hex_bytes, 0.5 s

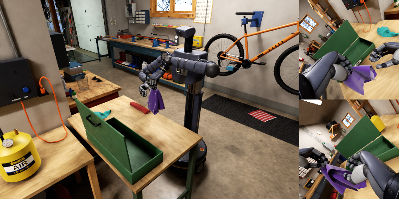R -28 612 1311, 51 8 -86, -86 0 -51, 23, tips 15 28 124, 21 66 125, 4 65 125, -13 66 122, -28 68 109. L 20 543 1234, -5 100 -2, 88 6 46, 0, tips 16 -47 121, 22 -59 125, 4 -56 124, -13 -53 122, -28 -55 109. Base. Camera 926, -1 46 89, 100 2 0

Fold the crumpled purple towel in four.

8647AB9E48167F580CC1D800800800800800800800800800800800800800800800800800800800800800FFF800800800800800800800800800800800800800800800800800800
